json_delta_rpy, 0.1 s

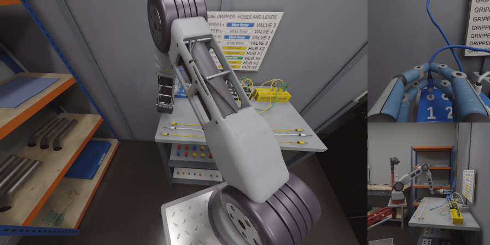R 1005 14 110, 93 -37 4, -37 -93 0, 0, tips 18 -5 147, 18 8 146, -18 14 145, -18 -8 146. Camera 287 166 500, 64 -20 -74, -30 -95 0

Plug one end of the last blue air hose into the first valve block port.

{}
